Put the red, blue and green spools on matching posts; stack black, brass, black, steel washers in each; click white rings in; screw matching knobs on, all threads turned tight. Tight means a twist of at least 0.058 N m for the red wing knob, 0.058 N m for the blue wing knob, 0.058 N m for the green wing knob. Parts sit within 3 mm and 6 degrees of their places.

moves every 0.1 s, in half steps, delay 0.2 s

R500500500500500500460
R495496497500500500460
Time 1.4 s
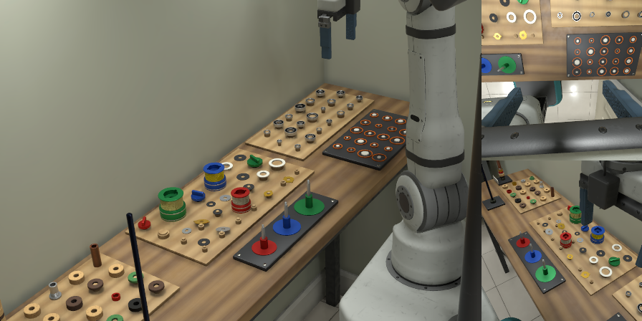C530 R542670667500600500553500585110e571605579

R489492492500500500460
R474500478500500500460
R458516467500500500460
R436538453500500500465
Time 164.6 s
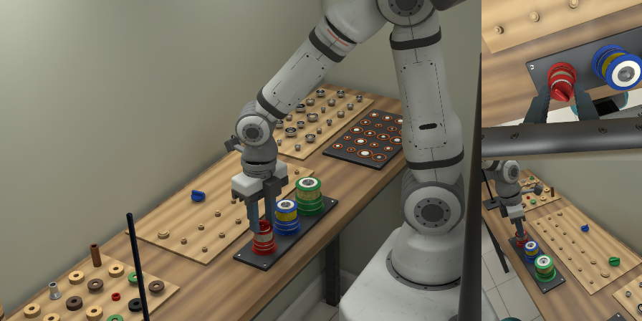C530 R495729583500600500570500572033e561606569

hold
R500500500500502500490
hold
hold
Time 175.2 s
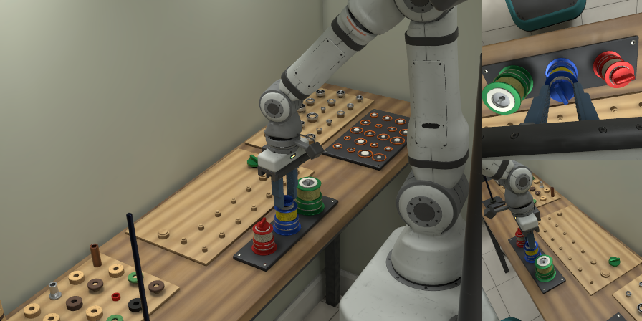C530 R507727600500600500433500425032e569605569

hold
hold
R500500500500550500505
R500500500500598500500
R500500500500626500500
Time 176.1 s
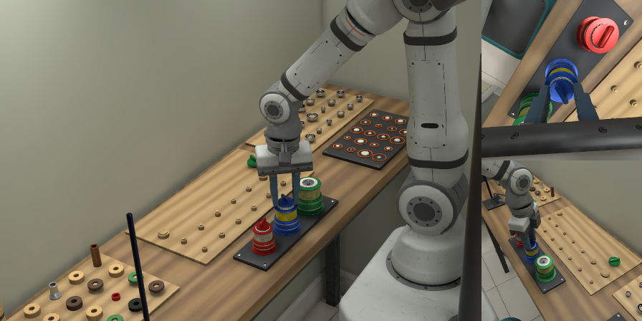C530 R507727600500600500401500514032e568605570

R500500500500628500500
R500500500500630500500
R500500498500630502500
R500500498498630502500
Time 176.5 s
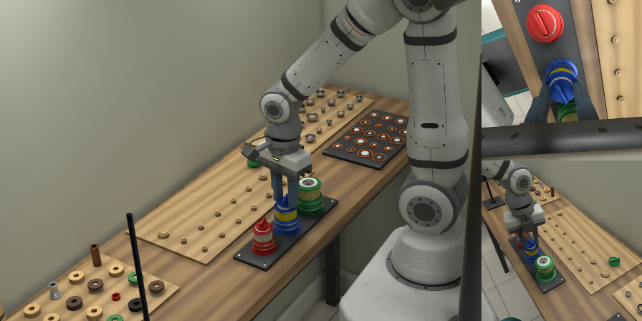C530 R507727600500600500439500579032e568605570

R500500498498630502500
R500500498498630500500
R500500500498628500500
R500500500498628500500
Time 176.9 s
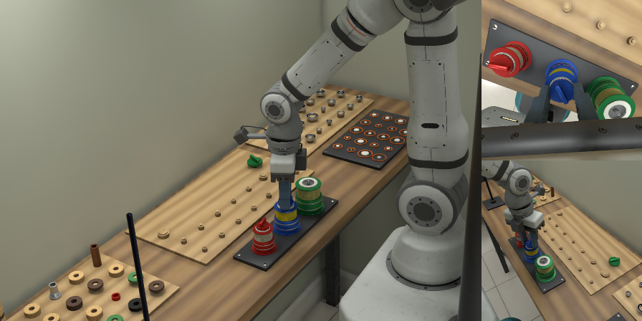C530 R507727600500600501534500594032e569605569

R500500500498630502500
R500500500498630502500
R500500500498630502500
R500500500498630502500
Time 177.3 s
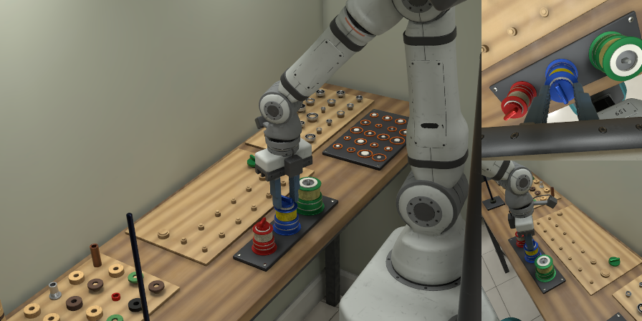C530 R507727600500600500595500533032e568605570

R500500500500630502500
R500500500500628502500
R500500500500628500500
R500500500500630500500
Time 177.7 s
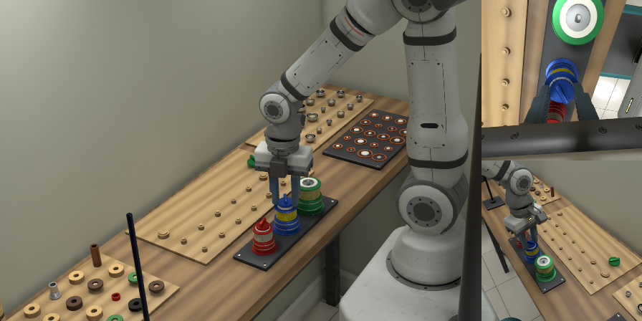C530 R507727600500600500585500447032e568605570

R500500500500630500500
R500500500500630502500
R500500500500620502500
R500500500500580500500
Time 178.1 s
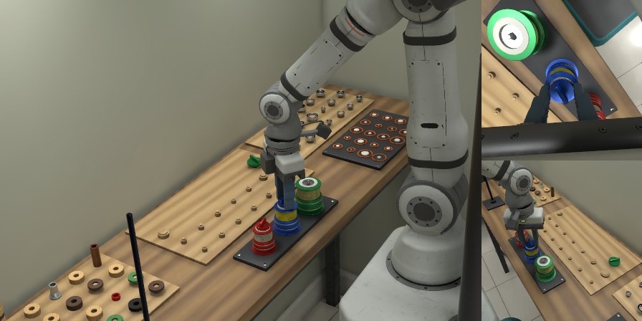C530 R507727600500600500523500403032e568605570

hold
R500500500498506500500
hold
hold
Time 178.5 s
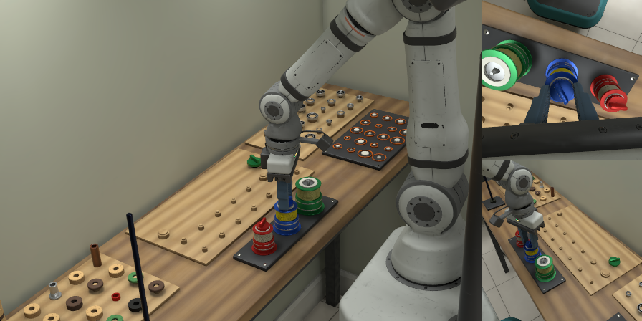C530 R507727600500600500477500403032e568605570

R500500500500500500500
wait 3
R500500500500500500510
R500500500500500500506
hold
hold
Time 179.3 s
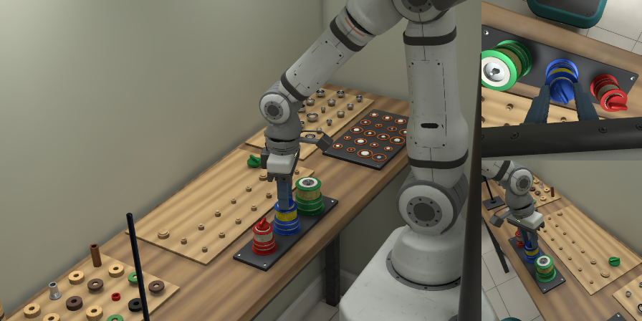C530 R507727600500600500477500403033e568605570

R500500500500474500500
R500500500500426500500
R500500500500388500500
R500500500502374500500
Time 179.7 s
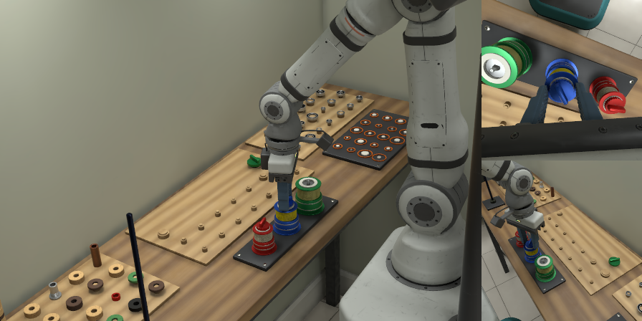C530 R507728600500600500498500400038e568605570

R500500500502370500500
R500500498500370500500
R500500500500370498500
R500500500500370498500
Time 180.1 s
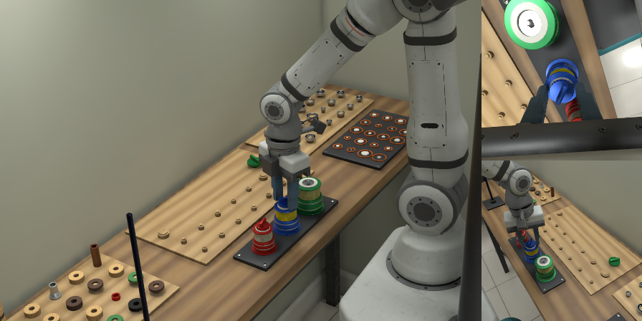C530 R507728600499600500576500435038e568605570

R500498500502370500500
R500498500500370500500
R502500500500370500500
R500500500500370498500
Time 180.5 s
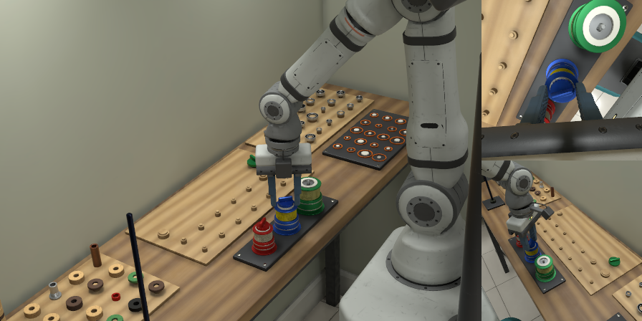C530 R507727600500600500598500518038e568605570

R500500500502370500500
R500500500502370500500
R500500500500372500500
R500500500500372498500
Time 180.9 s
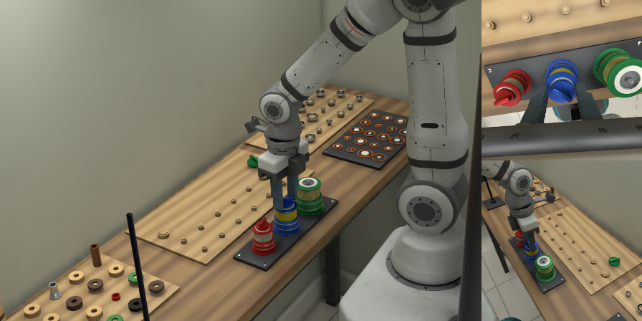C530 R507728600499600500547500588038e568605570

R500500500502370500500
R500500500502370500500
R500498500500370500500
R500500500500370498500
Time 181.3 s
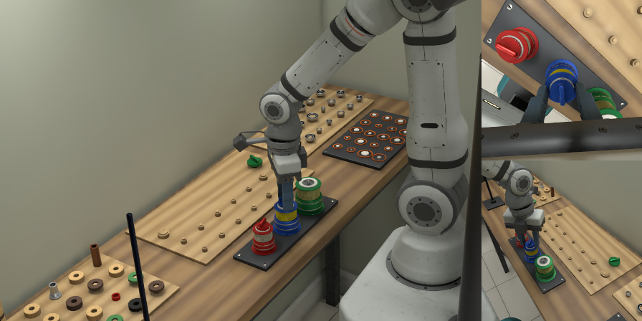C530 R507728600499600500472500596038e568605570

R500500500502370500500
R500500500502370500500
R500498500502370500500
R500500500500370498500
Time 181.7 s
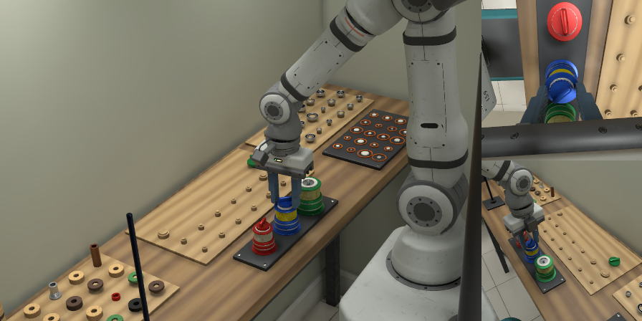C530 R507727600499600500404499528038e568605570

R500500500500370500500
R500500500500370500500
R500500500502398500500
R500500500502444500500
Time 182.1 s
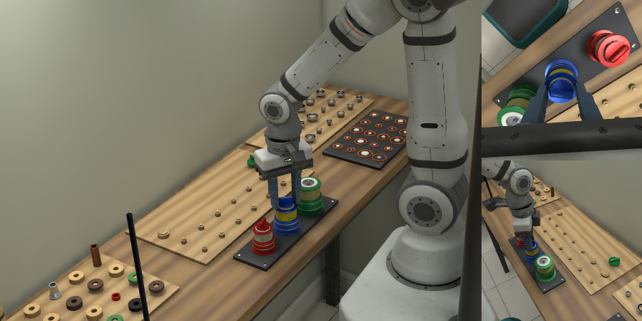C530 R507728600500600500418500442038e568605570

hold
hold
hold
R500500500500502500490
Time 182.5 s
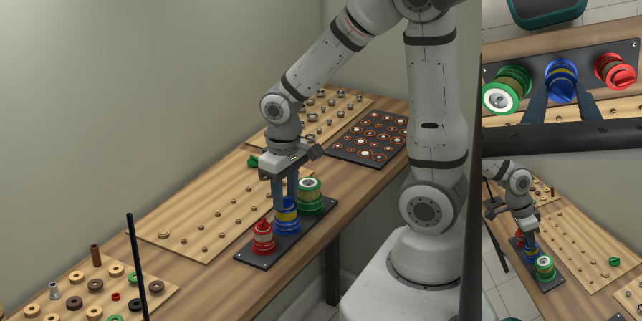C530 R507728600500600500435500424038e568605570

hold
hold
hold
R500500500500508500500
R500500500498548500495
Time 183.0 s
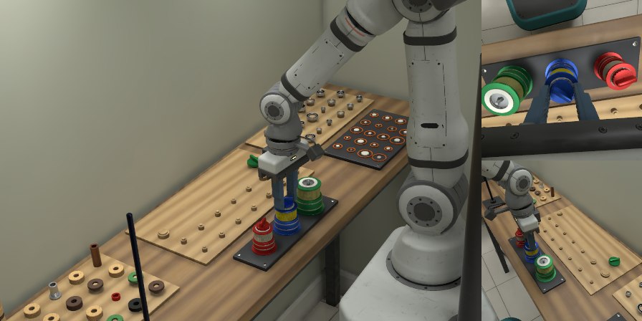C530 R507728600500600500434500425032e568605570

R500500500498596500500
R500500500498624500500
R500500500500628502500
R500500500500628502500
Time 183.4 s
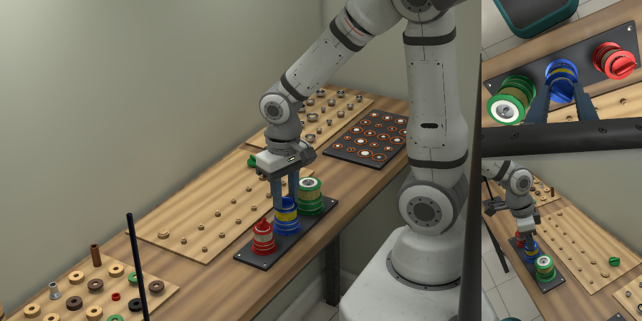C530 R507728600500600500409500458032e568605570

R500500500500630502500
R500500500498630502500
R500500500498630500500
R500500500500630500500
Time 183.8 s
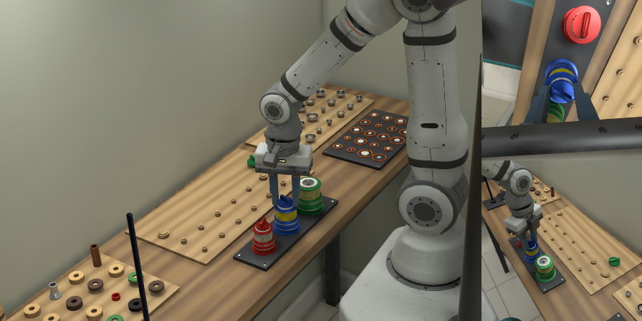C530 R507728600500600500410500544032e568605570

R500500500500630500500
R500500500500630500500
R500500500500630502500
R500500500498630502500
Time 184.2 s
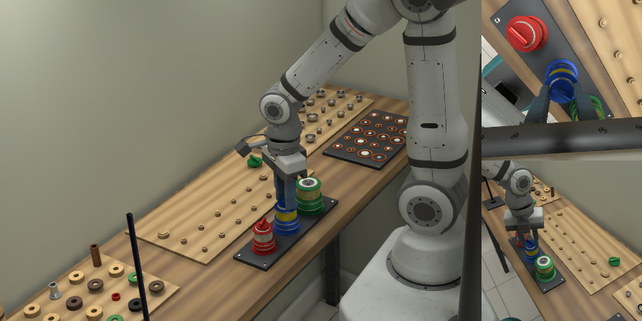C530 R507728600500600500468500595032e568605570

R500500500498630502500
R500500500498630500500
R500500500498630500500
R500498500498630500500
